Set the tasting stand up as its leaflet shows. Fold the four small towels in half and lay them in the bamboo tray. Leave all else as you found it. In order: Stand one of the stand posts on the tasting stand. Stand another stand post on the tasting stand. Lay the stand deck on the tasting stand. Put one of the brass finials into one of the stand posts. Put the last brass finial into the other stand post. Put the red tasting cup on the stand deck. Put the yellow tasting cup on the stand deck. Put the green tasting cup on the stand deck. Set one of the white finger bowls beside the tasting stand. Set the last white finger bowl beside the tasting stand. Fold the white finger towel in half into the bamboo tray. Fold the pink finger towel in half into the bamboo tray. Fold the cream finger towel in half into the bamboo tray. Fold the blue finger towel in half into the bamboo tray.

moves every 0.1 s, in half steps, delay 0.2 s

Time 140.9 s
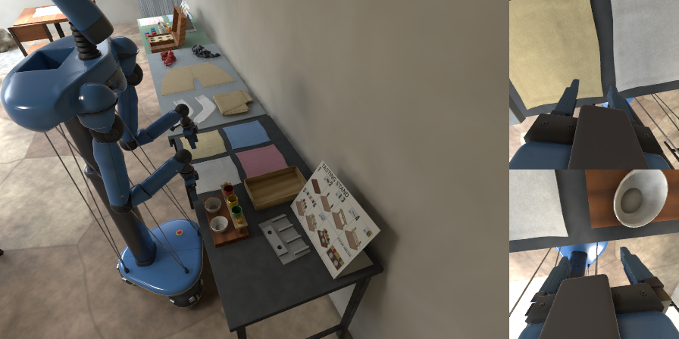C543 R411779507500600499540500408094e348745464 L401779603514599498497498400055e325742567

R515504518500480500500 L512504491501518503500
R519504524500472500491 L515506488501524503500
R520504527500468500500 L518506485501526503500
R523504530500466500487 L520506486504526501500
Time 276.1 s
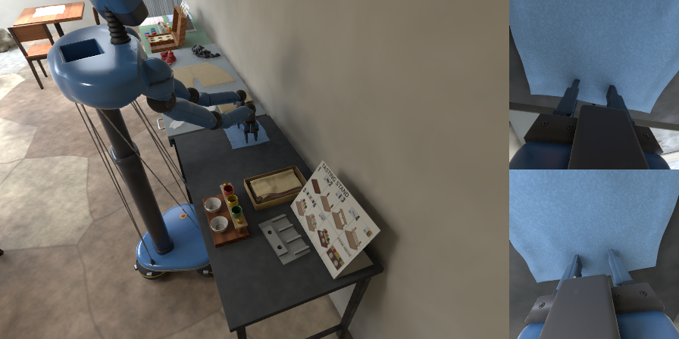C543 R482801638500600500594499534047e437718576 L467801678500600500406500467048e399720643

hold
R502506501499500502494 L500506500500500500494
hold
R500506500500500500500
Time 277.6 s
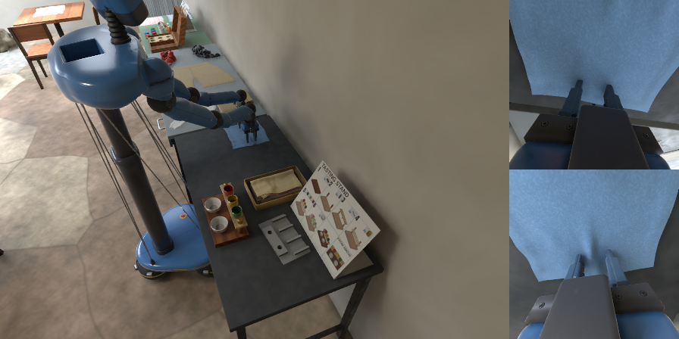C543 R482801638500600500594500534041e438718576 L467801678500600500406500467042e399720643

hold
R502510501500500500495 L500510500499500502495
hold
L500510500500500500500
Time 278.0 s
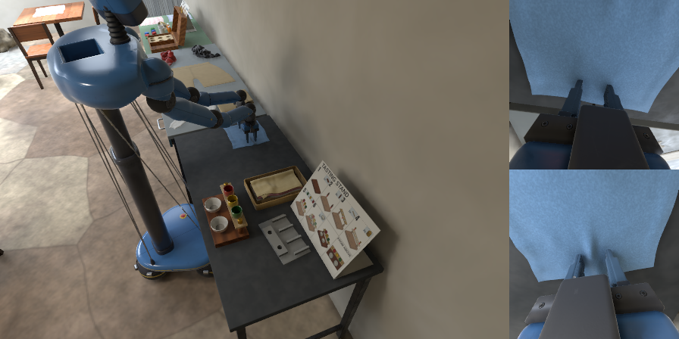C543 R482801638500600500594500534041e438717576 L467801678500600501406500467042e400720643

hold
R500510500
hold
R500510500500500500494 L500510500500500500494
hold
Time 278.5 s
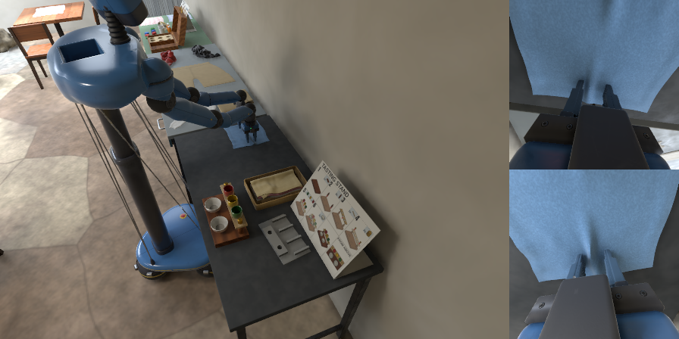C543 R482801638500600500594500534038e438717576 L468801678500600501406500467038e400720643

hold
hold
R500510500499500502494 L500510500499500502494
hold
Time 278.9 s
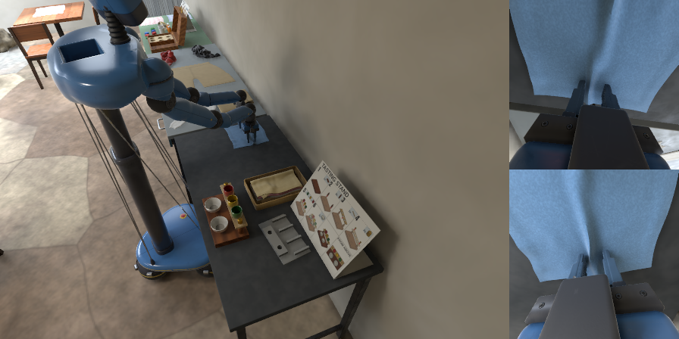C543 R482801638501600500594499534033e438717576 L468801678500600501406500467034e399720643

hold
hold
R500510500500500500494 L499510502498500499494
hold
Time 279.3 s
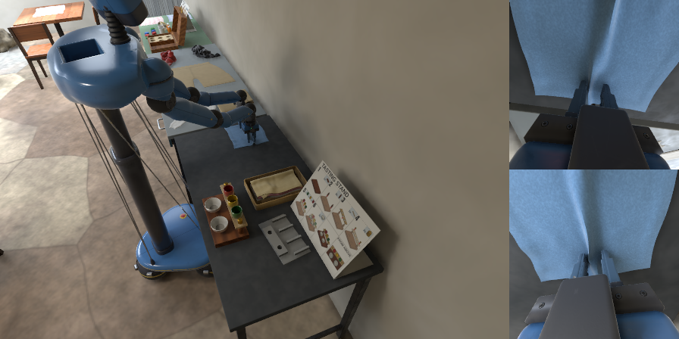C543 R482801638500600500594500533028e438717576 L468801678500600501406500466029e400720643

hold
hold
R499510497498500499494 L500510500500500500494
hold
R499510497499500502500
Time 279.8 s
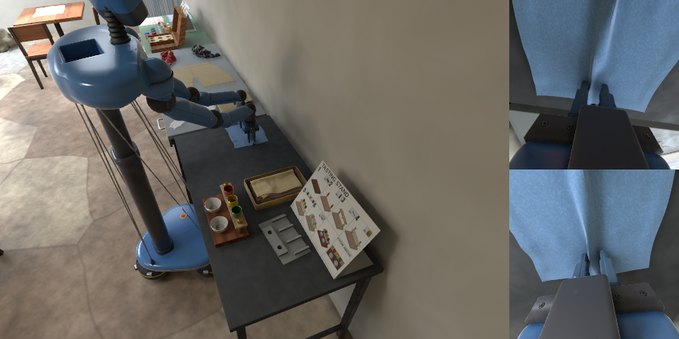C543 R482801638500600501594499533019e438717576 L468801678500600500406500467020e399720643

hold
R499510497499500502495 L499510502499500502494
hold
hold
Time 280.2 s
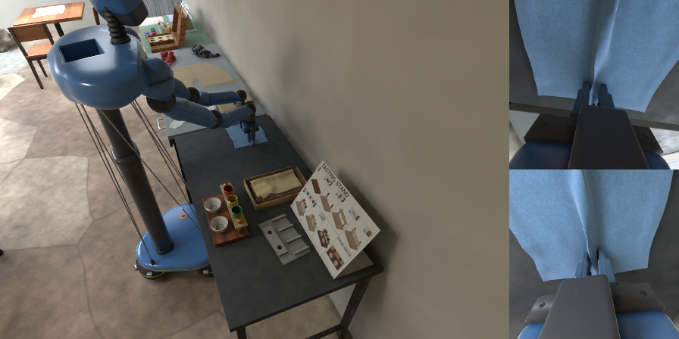C543 R482801638500600501594500533015e438717576 L468801678500600500406500467016e400720643

hold
R501510498498500499492 L497510501500500500492
R501510498498500499492 L498510499500500500492
R499510497499500502495 L496510501499500502495
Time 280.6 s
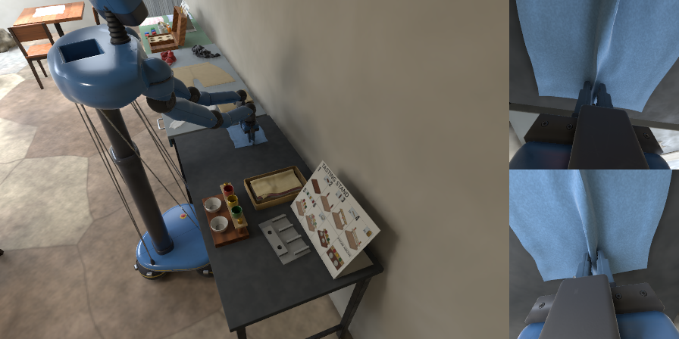C543 R482801638500600501594500533011e438717576 L468801678500600500406500467011e400720643

R499510497499500502495 L496510501499500502495
R499510497498500499495 L496510501499500502495
L497510501
R499510497499500502495
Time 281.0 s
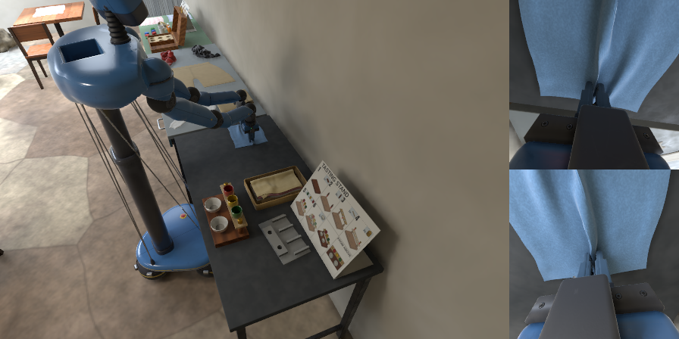C543 R482801638500600500594500533010e438717576 L468801678500600500406500466007e400720643

R501510498499500502495
R499510497497500501495
hold
hold
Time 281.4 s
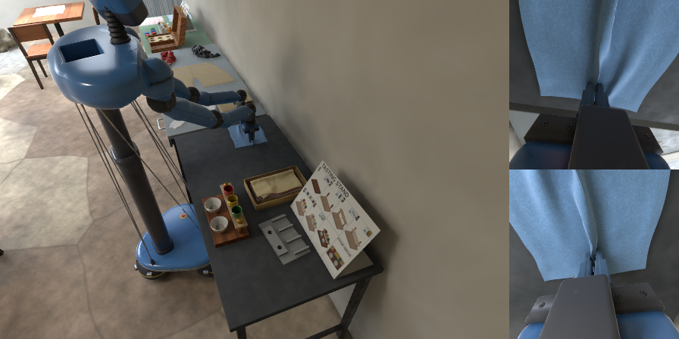C543 R482801638500600500594500533009e438717576 L468801678500600500406500466007e400720643

R498510499500500500500
hold
hold
L497512501
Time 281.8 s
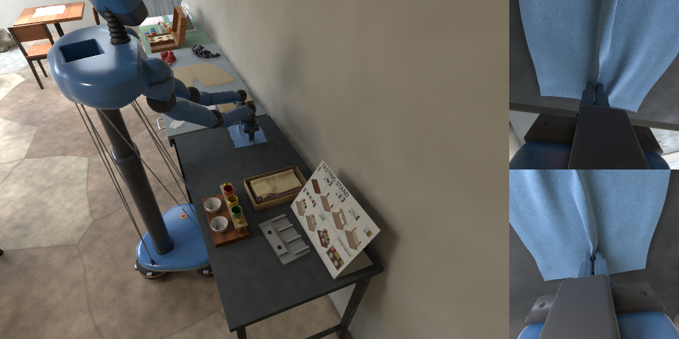C543 R482801638501600501594499533008e438718576 L468801678500600500406500466007e400720643

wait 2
R501506498 L497508501
R501500498 L497502501
R501492498 L497492501
R501482498 L497484503
R500474500 L497476503
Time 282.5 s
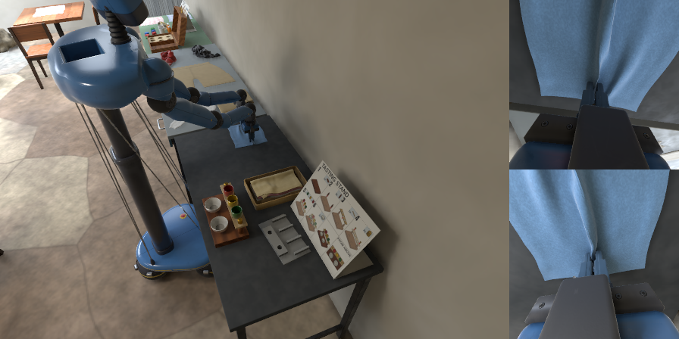C543 R482800638500600500594500533008e437719575 L468800678500600500406500466006e399721643

R499472497 L497472501
R499472497 L498472499
R499470497 L498472499501500498500
R501468498501500498500 L499468502501500496500
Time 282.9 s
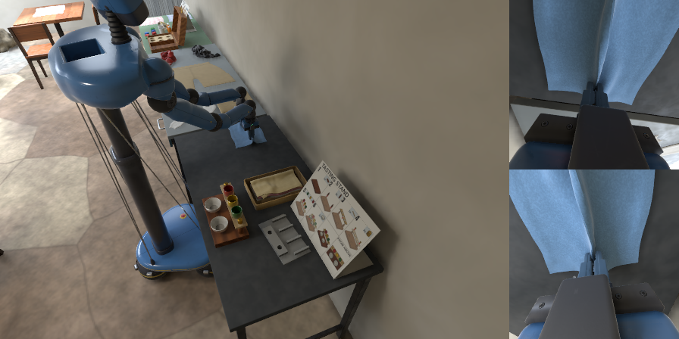C543 R482794638500600500594500533007e436721574 L468794678500600500406500466006e397722642

R501466498502500494500 L499464502502500494500
R500462500501500492500 L499462502502500494500
R500460500501500492500 L497460501504500495500
R499460497503500492500 L498460499505500493500
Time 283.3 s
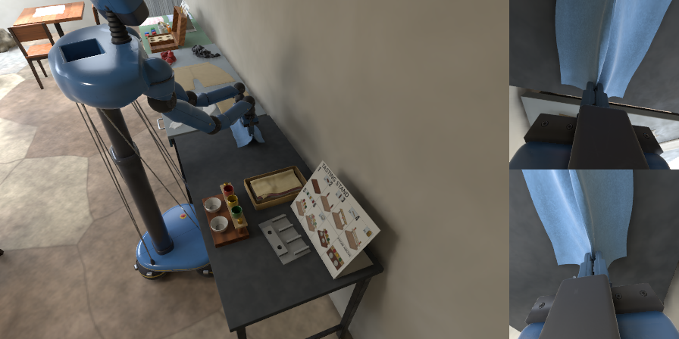C543 R482786638504600502594496533007e434723571 L468786678504600501406504467006e394725641

R499460497502500494500 L500460500503500492500
R501460498500500494500 L500460500503500492500
R500462500501500492500 L499460502503500492500
R497462501503500492500 L499462504502500494500
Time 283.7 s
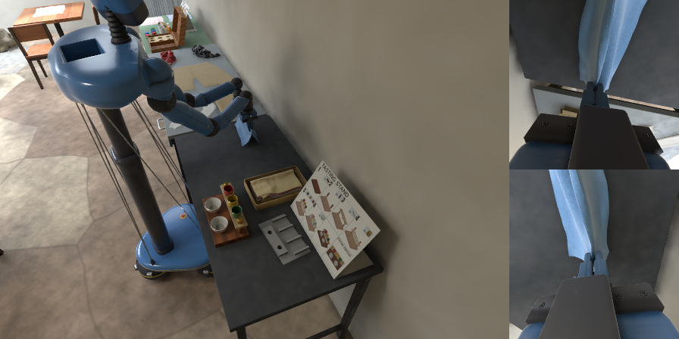C543 R482777638509600504594490533007e432726570 L467777678510599503406510467006e391728639

R494462504503500492500 L495462507502500494500
R486466510500502494500 L489466513503502492500
R475472516500504494500 L480472520502504494500
R469474521502506494500 L476474525502506494500
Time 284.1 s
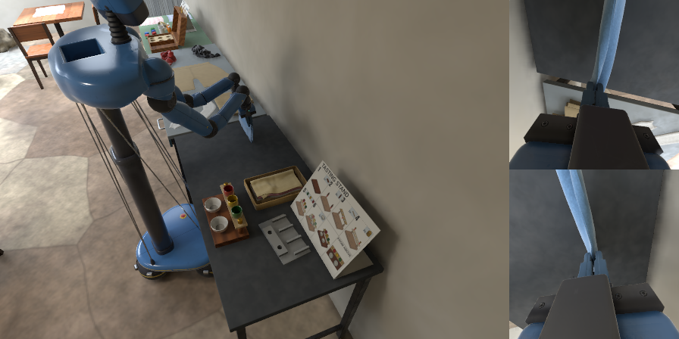C543 R480769639515599505593485533008e430727570 L466769679515599505407516468006e389729639

R468476524502506494500 L474476529502506494500
R466478524499506496500 L474478529502506494500
R466476524499506496500 L474476529502506494500
R468476524502506494500 L475476527501506496500
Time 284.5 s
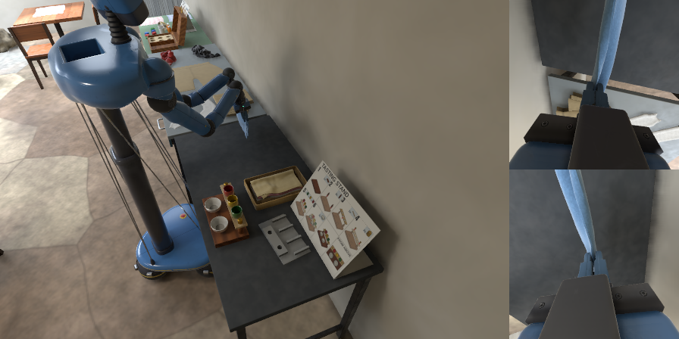C543 R473763644519598506594480528008e426726572 L461763685520598505406520472006e385731641

R466476524502506494500 L475478527503506497500
R469480521501506496500 L476480525504504495500
R475482516501504496500 L480482520501504496500
R486490510 L489488513
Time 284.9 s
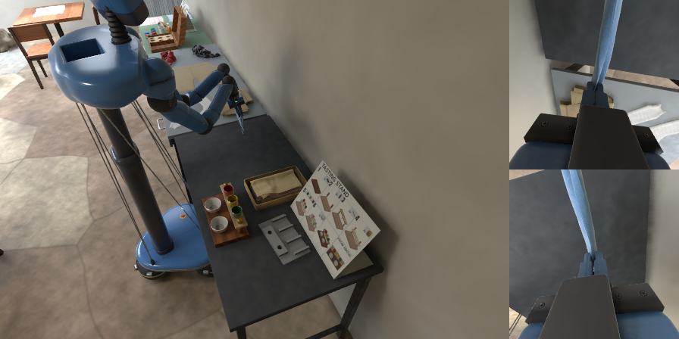C543 R466758650523597506594476524007e422725576 L455758691523597506406524476006e382732643

R494496504 L496494505501502498500
hold
R501500498500502500500 L500500500
hold
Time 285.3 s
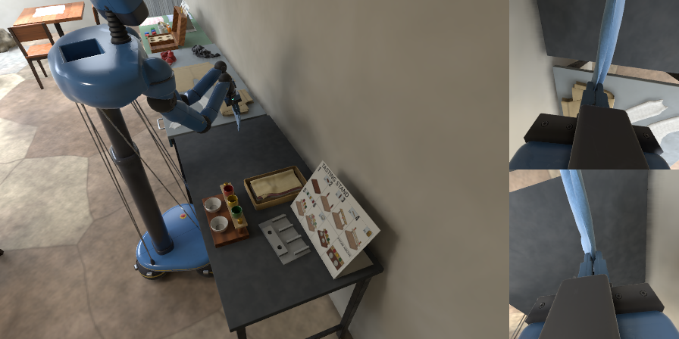C543 R464757651524597506594475523007e421725577 L454757693525597505406525478006e382732644

hold
hold
hold
hold
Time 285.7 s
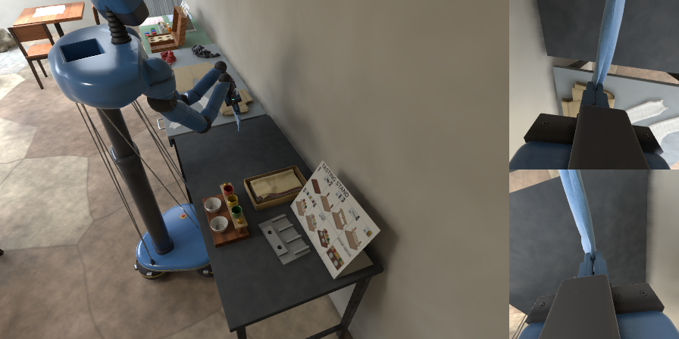C543 R464757651524597506594475522007e421725577 L454757693524597505406525478006e382732644

hold
B500500497
B500499489
B499498479
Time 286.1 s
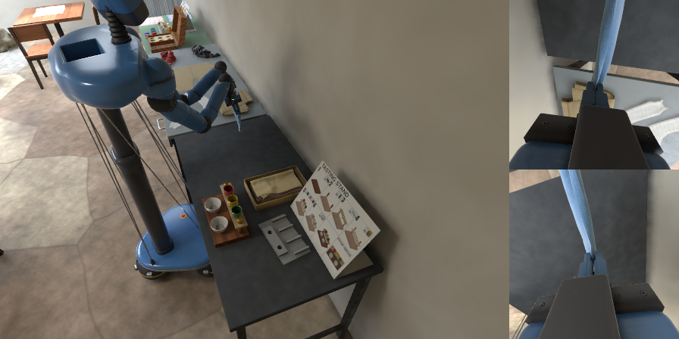C543 R464757651524597506594475522007e421725577 L454757692525597505406525478006e382732644

B499497470
B499496462
R501498496 B499495453
B498495445
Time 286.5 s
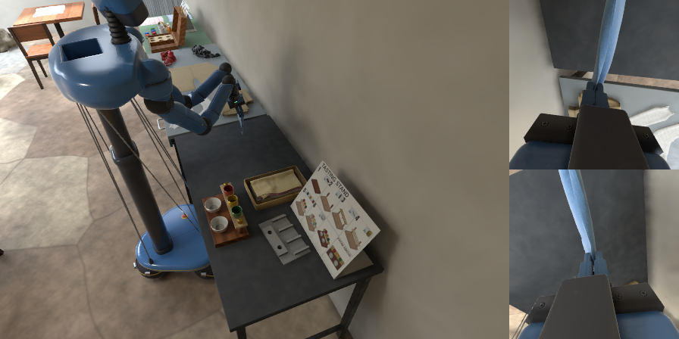C543 R472757639525597504596475513007e423725569 L466757682525597503404525486006e390732640

B498495439
B498494433
B497493428
B497493425
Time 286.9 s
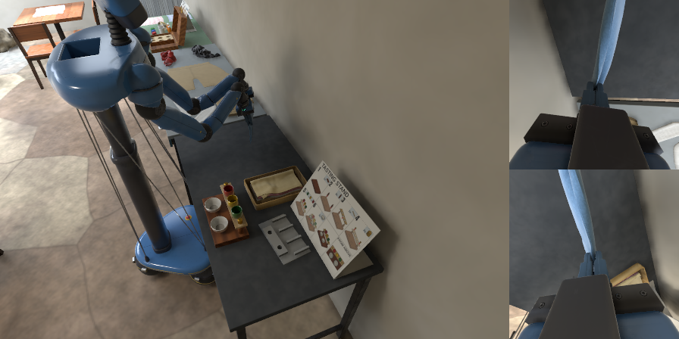C543 R486757613525597499597475495007e425725553 L488757656525597498403525504006e405732629

B497493423
B498493422
B497493423
B497493424
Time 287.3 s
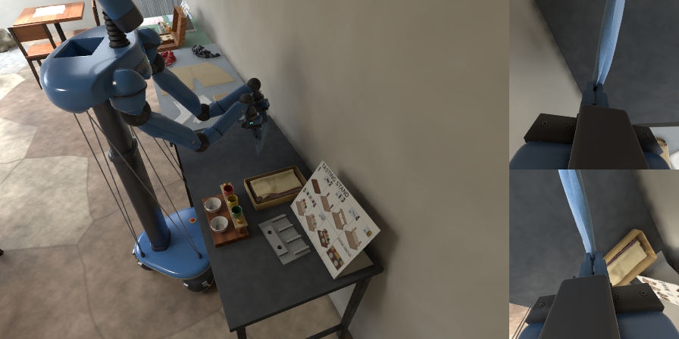C543 R496757576524597493593475472007e422725533 L508757618524597493407525527006e421732612

B498493426
B498494430
B498494435
B498495441
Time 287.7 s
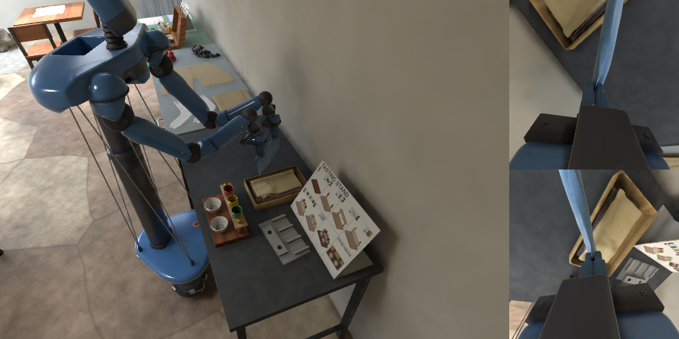C543 R497757540522597488584475452005e415725515 L518757577522597487416525548006e432732592

B498495449
B498496457
B499497465
B500498473
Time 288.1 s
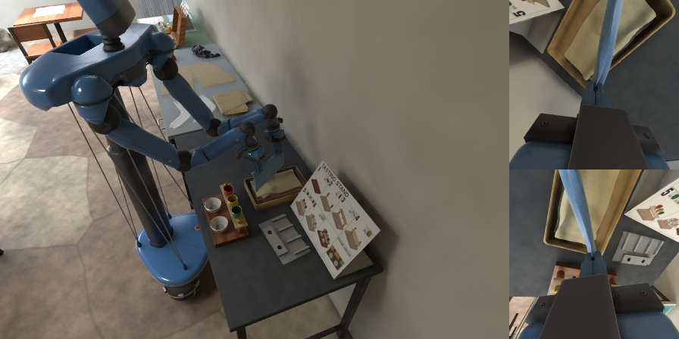C543 R493757515520597485575475439005e408725503 L520757548519597484425525561006e437732576

B500498483
hold
hold
hold
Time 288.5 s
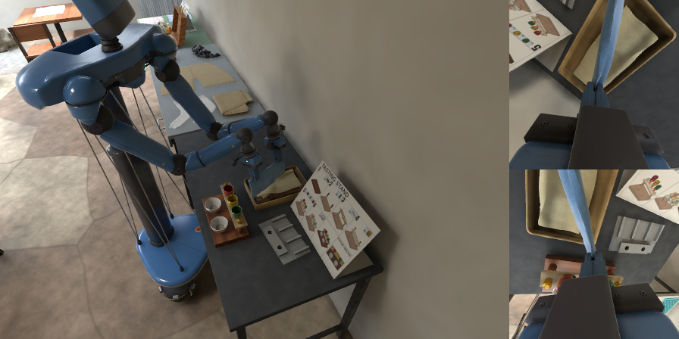C543 R491757506519597484571475435005e405725500 L519757538518597483428525565006e439732570

hold
hold
hold
hold
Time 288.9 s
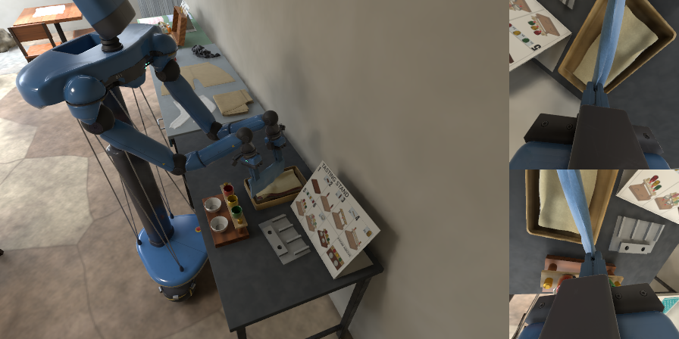C543 R491757507519597483572475435005e405725500 L519757539518597483428525565006e439732571

hold
hold
hold
hold
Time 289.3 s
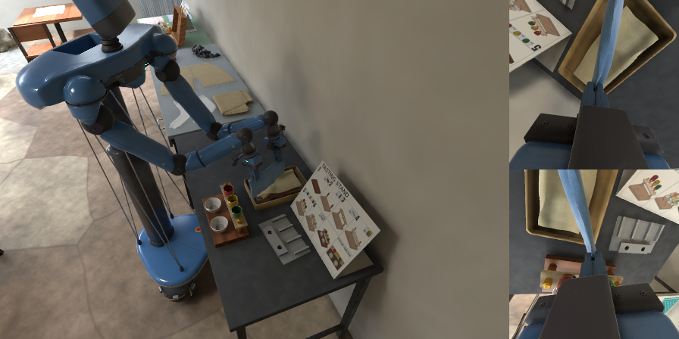C543 R491757507519597484572475435005e405725500 L519757538518597483428525565006e439732571

hold
hold
hold
R502500501500504500500 L503498497500502500500
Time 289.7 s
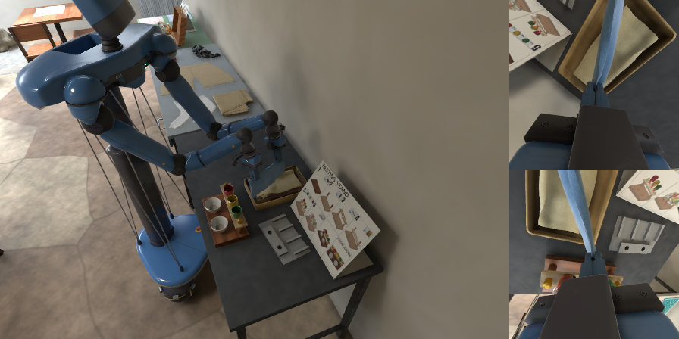C543 R491757507519597484572475435005e405725500 L519757538518597483428525565006e439732571

R504498501500506500500 L511498493500506500500
R508498503497512501500 L519500488500512500500
R512500502497518501500 L526500482499518497500
R514500503497520501500 L528498481499520497500
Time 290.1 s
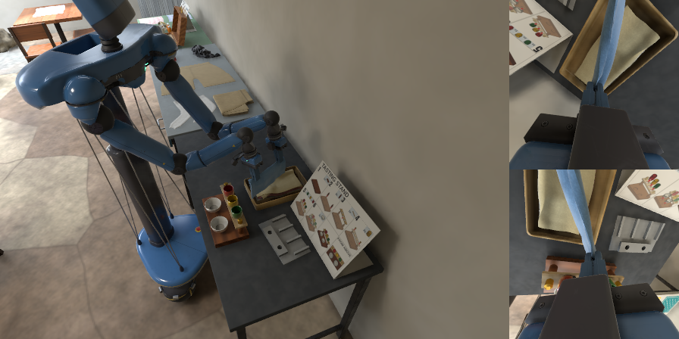C543 R492757507517597482568475431005e407723501 L522757537517597482431525568006e441730570

R514498503497520501500 L529498479498520499500
R512498502497520501500 L529498479500520500500
R511496504497520501500 L528498481501520498500
R513498505497520501500 L531496479499518497500
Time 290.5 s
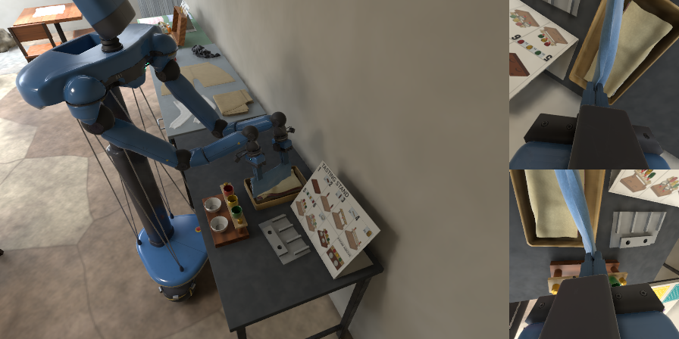C543 R495757507513597478557474422005e411718502 L528757532515597479443526578006e447725568

R514498503498518499500 L531498479498518499500
R514498503500520500500 L528498481498520499500
R512498502499520502500 L528498481499520497500
R512498502497518501500 L528498481499518497500
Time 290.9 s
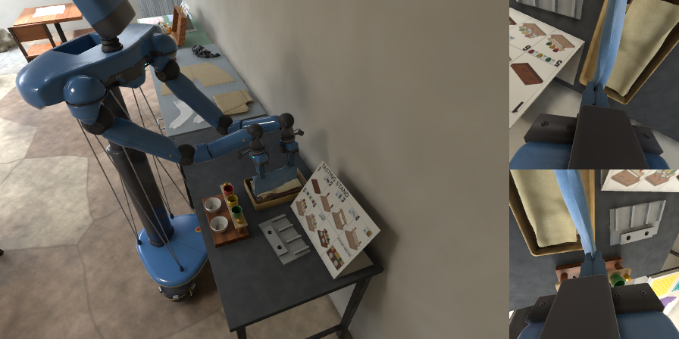C543 R498757508509596475545473415005e416713504 L535757528512596476455527585006e454718566

R512500502497518501500 L528500482499516497500
R513506500497514501500 L523504485501512498500
R510510497499508502500 L519508490501508498500
R506510496499504502500 L513510494
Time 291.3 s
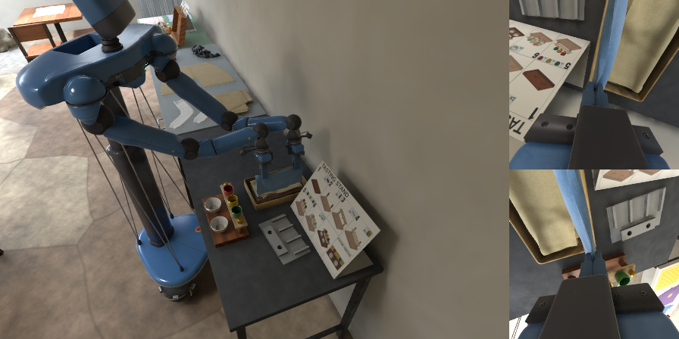C543 R501757509504596472534472410005e421706506 L541758524509596474466527590006e460711563

R504510495499502504500 L508508496
L505504498
R500502500
L501500503500500500500
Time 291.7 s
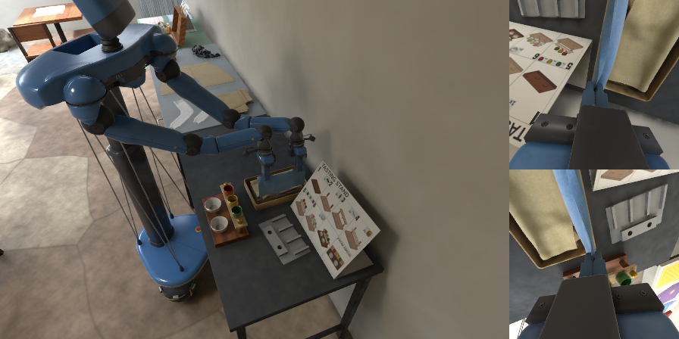C543 R503759508502596471532472410005e424702506 L543760522509596474467527590006e462708562

hold
hold
L500498500
hold
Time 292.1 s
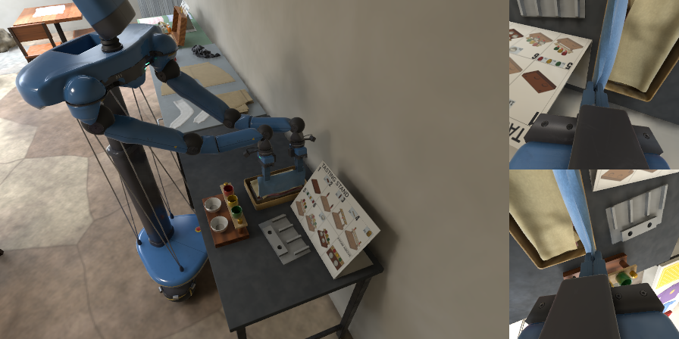C543 R503760508502596471532472410005e424701506 L543760523509596474467527590006e462708563

hold
hold
hold
hold
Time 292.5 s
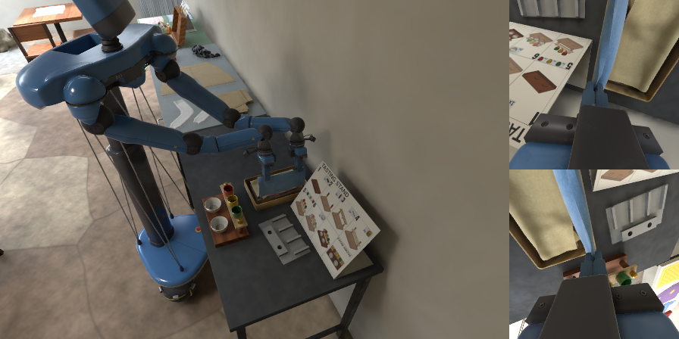C543 R503760508502596471532472410005e424701506 L543760523509596474467527590006e462708563

hold
R496504499 L501502503
R496508501 L501506503
R497512503 L499510504
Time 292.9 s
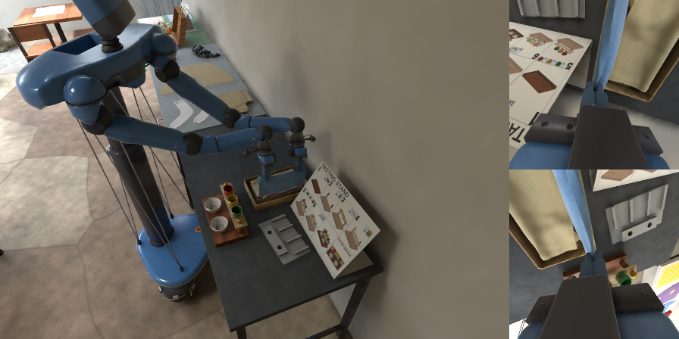C543 R503760508502596471532472410005e424701506 L543760523509596474467527591006e462708563

R496518505 L498516506
R494520504 L499520508
R493520506 L498520510
R493520512501500498500 L497518514
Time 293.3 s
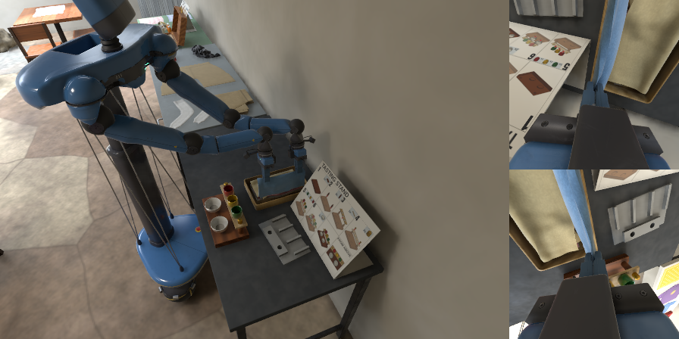C543 R502763509502596471532472410005e424701506 L543764524509596474467527590006e462709563

R491520518 L495516519
R490518522501498498500 L494514523
R489516524 L492514527
R489516524501500498500 L492514527
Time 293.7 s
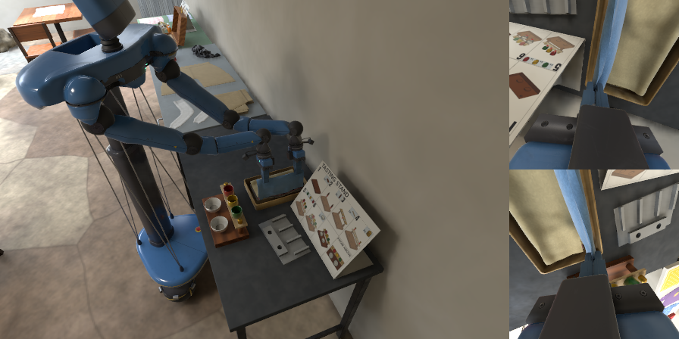C543 R501767513504596472533472410005e422703508 L542768527509596474467527590006e460712565

R489518524501500496500 L493516525
R489520524501498496500 L493516525
R489520524501498496500 L493518525
R490520522501498496500 L494520523
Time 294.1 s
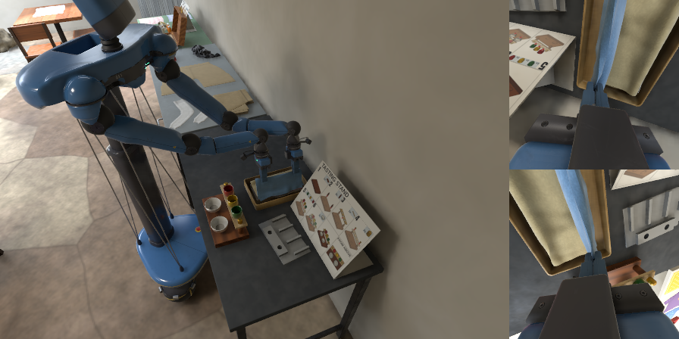C543 R499771518506596472533472410005e420705510 L540771533509596474467527590006e457715568

R490522522502498494500 L494520523
R490522522504498495500 L494520523
R490522522504498495500 L494520523
R491522520502498494500 L494520523
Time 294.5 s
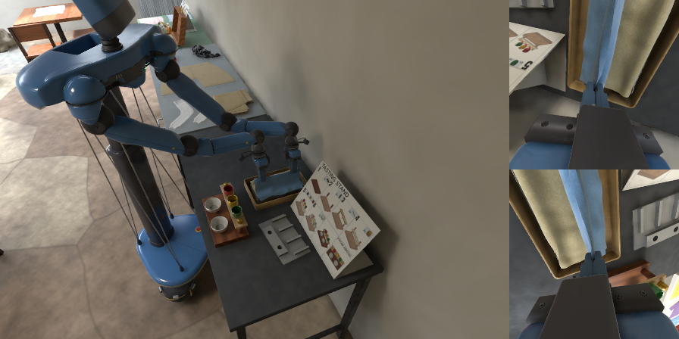C543 R498776523510596474533472410005e417709512 L538776538509596474467527590006e455718571

R491520520502500494500 L494520523
R491520520502500494500 L494518521
R491520520501498496500 L494516521
R491520518501498496500 L495516519
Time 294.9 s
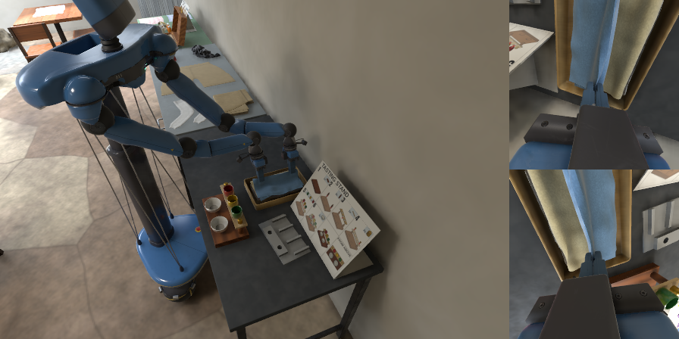C543 R496780528515596476532472409005e414712513 L537781542509596474467527590006e453721573

R492520516501498496500 L495518519
R492518516501498496500 L495518519
R491518518501498496500 L497516520
R492516516502498494500 L496512518
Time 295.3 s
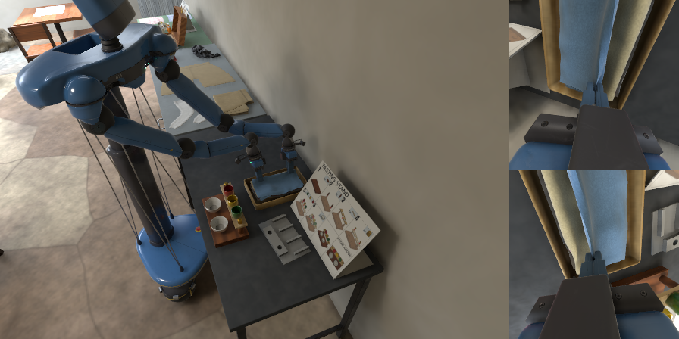C543 R495785532518596477532472410005e412714514 L535785546509596474467527590006e452723575

R493512514 L496510516
R491512512501500496500 L497510514
R493510512501498496500 L497508514
R495508509 L498506510
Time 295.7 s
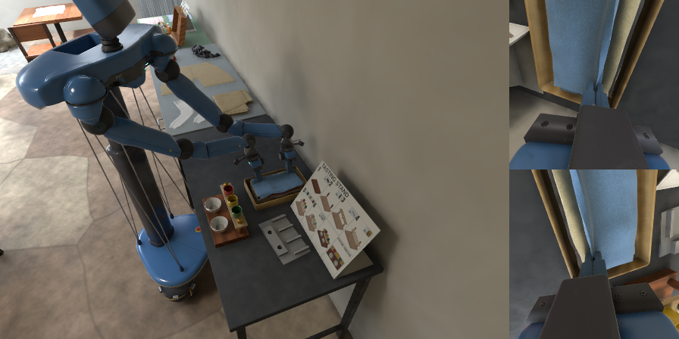C543 R494787535522595479532472409005e410716515 L534788550509596474467527590006e450724577

R494504504501500498500 L500502506
R495502502 L501500504
hold
R498502499
